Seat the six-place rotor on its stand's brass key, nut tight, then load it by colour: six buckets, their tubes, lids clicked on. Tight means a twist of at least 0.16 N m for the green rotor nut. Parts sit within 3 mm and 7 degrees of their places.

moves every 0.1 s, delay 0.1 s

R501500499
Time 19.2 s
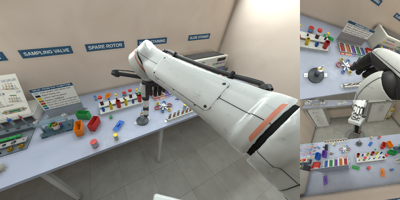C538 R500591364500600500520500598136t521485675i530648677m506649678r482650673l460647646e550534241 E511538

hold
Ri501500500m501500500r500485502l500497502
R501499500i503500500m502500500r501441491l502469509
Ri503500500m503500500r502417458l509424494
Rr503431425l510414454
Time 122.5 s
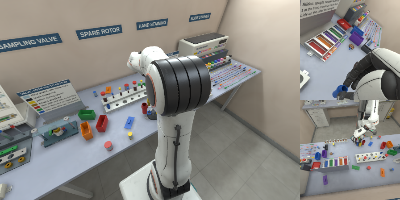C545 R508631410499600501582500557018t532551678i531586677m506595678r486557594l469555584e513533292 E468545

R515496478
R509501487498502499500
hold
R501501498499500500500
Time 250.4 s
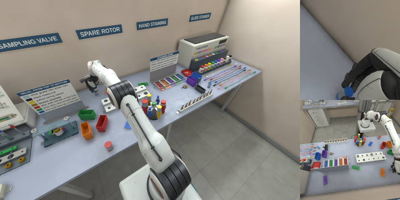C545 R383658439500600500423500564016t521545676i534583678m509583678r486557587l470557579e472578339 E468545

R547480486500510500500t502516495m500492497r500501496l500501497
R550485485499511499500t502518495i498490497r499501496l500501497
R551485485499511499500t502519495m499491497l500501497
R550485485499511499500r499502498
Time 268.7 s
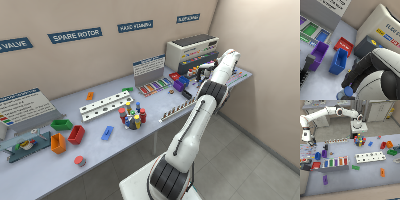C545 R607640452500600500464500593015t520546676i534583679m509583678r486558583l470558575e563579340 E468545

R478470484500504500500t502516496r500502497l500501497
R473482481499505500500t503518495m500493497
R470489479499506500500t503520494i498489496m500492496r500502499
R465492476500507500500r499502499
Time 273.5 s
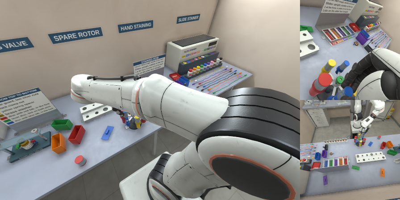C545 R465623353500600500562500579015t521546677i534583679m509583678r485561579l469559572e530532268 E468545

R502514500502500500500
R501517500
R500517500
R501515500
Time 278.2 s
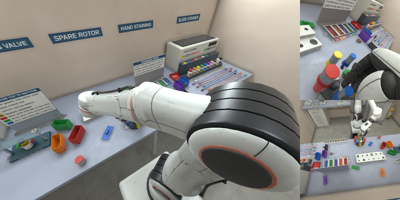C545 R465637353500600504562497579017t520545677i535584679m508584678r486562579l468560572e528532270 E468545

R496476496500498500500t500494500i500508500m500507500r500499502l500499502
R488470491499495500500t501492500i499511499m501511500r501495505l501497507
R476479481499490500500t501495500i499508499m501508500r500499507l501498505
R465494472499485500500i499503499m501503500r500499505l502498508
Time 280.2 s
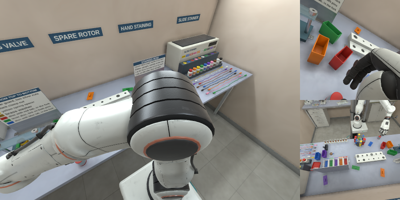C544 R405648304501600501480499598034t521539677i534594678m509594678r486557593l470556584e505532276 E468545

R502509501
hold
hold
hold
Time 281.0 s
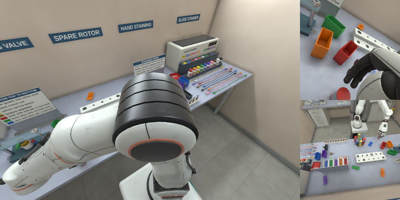C544 R405656304500600500480500598044t521534677i534600678m509600678r486557593l470556584e502532276 E468545

R503516499
R501510500
R501505500
hold
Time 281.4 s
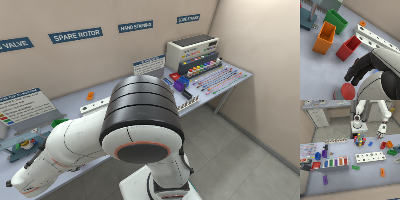C544 R406662303500600500480500598055t521528677i534605678m509605678r486557593l470556584e498533275 E468545

hold
hold
Rt500507500i500495500m500495500
hold
Ri500495500
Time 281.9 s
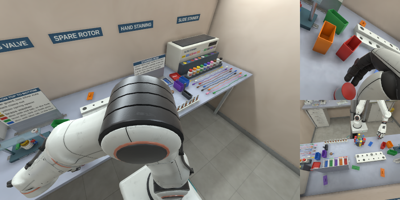C544 R406663303500600500480500598049t521531677i534602678m509602678r486557593l470556584e498533275 E468545

Rt500505500i500495500m500495500
Rt500504500i500495500
Rt500504500i500495500m500495500
Rt500505500i500495500m500495500
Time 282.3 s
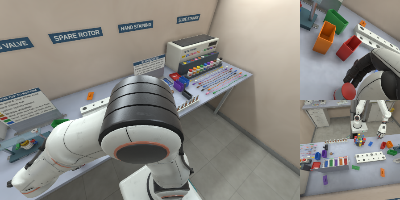C544 R406663303500600500480500598038t521537677i534596678m509596678r486557593l470556584e498533275 E468545

Rt500499500i500499500m500495500
Rt501505498i500498499m500499499
Rt501513497i499495498m500497498r500501497l501500497
Rt502520495i499492498m499494497r500500496
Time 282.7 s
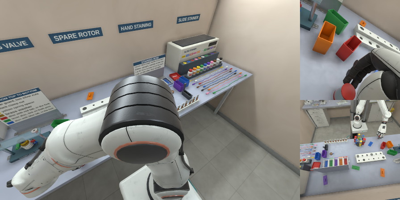C544 R406663303500600500480500598036t521537677i534594678m509594678r486557593l470556584e498533275 E468545

Rt502519495i499490498m499492497r500500496l501501496
R501496500r500500496l501501496
R501490501r499500496
R504481506500502500500i498490497r499501496l500501497
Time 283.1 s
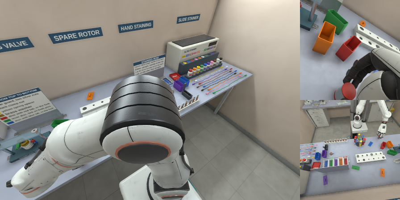C544 R406662303500600500480500598033t521540676i534595678m508594677r486557588l470557579e498533275 E468545

R510472514500505500500r500501496l500501497
R516466523500508500500
R520464529500510500500t501515497r500501496l500501497
R523465532500511500500t502517496l500501497
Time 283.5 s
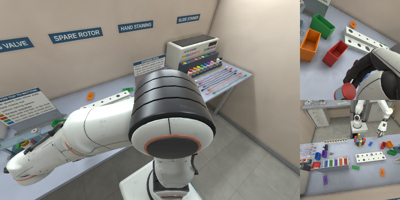C544 R411649311500600500488500599033t521540676i534594678m508594677r486558583l470558576e507532276 E468545

R527467533500513499500r499501497l500501497
R532471532500514499500r499502498
R535473532501515499500
R538475531501516499500
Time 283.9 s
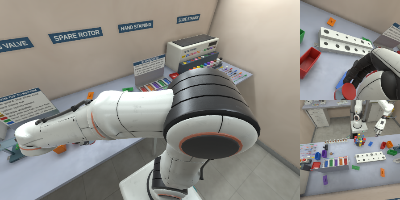C545 R423636324499600499508501600033t521539676i534594678m508594677r486560580l469559573e518531276 E468545

R540478530501517499500
R541480529501517499500
R542481529501518499500
R542483528501517498500
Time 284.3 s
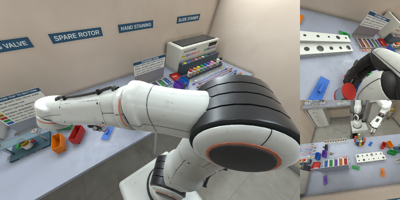C545 R440626337498600499532501595033t521539676i534594678m508594677r486560580l469559572e528532273 E468545

R544484528501518498500
R544484528501518498500
R543484528501518498500
R544484528501518499500
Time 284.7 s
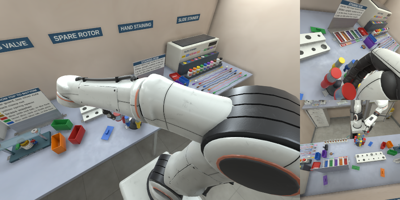C545 R458619349499600499556501583033t521539676i534594678m508594677r486560580l469559572e532532269 E468545

R545484528500518499500
R544486527500518498500
R544491528501518498500
R539503525501516498500
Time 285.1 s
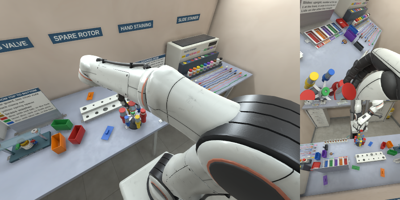C545 R477612361498600499576502565033t521539676i534594678m508594677r486560580l469559572e530533265 E468545

R530520519501512498500
R518527511501507498500
R509524505501503498500
R503514502
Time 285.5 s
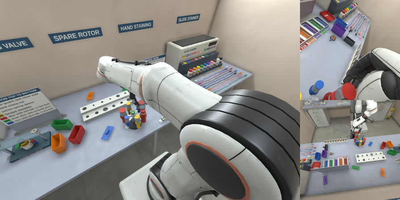C545 R488620368499600499585502553033t521539676i534594678m508594677r486560580l469559572e525532266 E468545

R501506500
hold
hold
hold
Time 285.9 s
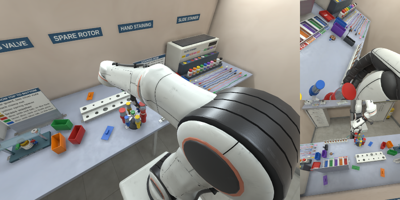C545 R488623368500600500585500553033t521539676i534594678m508594677r486560580l469559572e524532267 E468545

R500504501
R500509501501500500500
R501514500
R501516500
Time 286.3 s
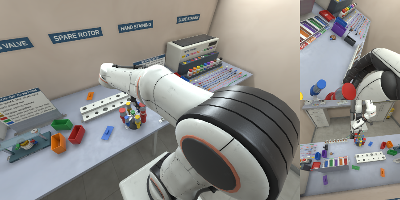C545 R488626368500600501585500553033t521539676i534594678m508594677r486560580l469559572e524532268 E468545

R500517500
R500516500
R501513500
R501510500
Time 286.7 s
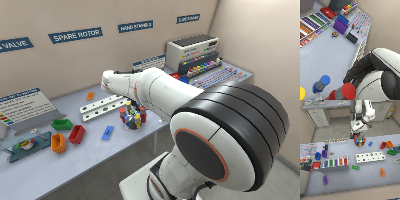C545 R488633368500600501585500553033t521539676i534594678m508594677r486560580l469559572e522531270 E468545

R500508499
R500506500
R500503500
hold
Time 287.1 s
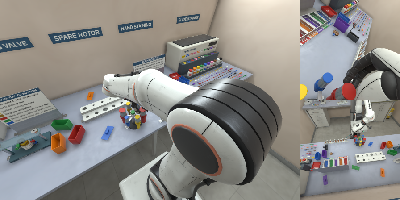C545 R488636368500600501585500553033t521539676i534594678m508594677r486560580l469559572e521531271 E468545

hold
hold
R501504500
R501509500t503528492i498485496m500488496r500501500
R500512499t504535488i497482495m500484494
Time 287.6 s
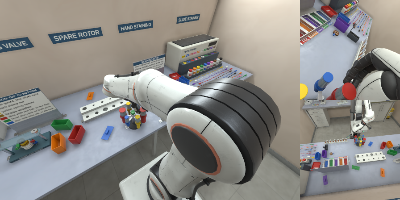C545 R488637368500600501585500553033t521540676i534594678m508594677r486560580l469559572e521531272 E468545

R500514499t504535488i497482495
R500513499t505535488
Ri498482495
R500510499
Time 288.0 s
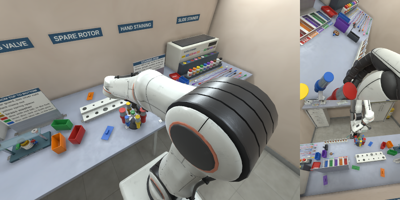C544 R488638369500600502585499553032t520541676i533594678m509594677r486561580l469559572e521531272 E468545

R500506499
R500499499
R500493499
R500491499
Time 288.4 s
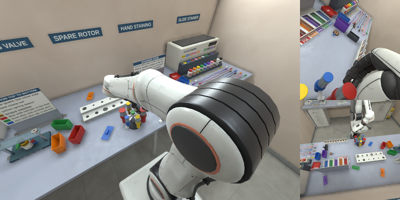C545 R488637368500600501585499553032t520541676i534594678m509594677r486561580l469559572e521531272 E468545

R501490500
hold
hold
R500499500
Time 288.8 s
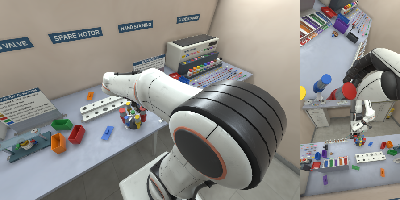C545 R488634368500600501585500553032t520541676i535594678m509594677r486561580l469559572e522531270 E468545

hold
hold
hold
hold
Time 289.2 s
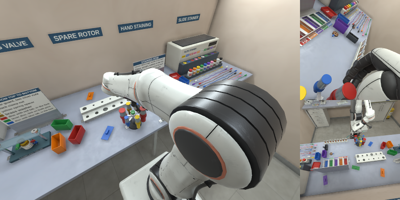C545 R488634368500600501585500553032t520541676i535594678m509594677r486561580l469559572e522531271 E468545

hold
hold
hold
hold
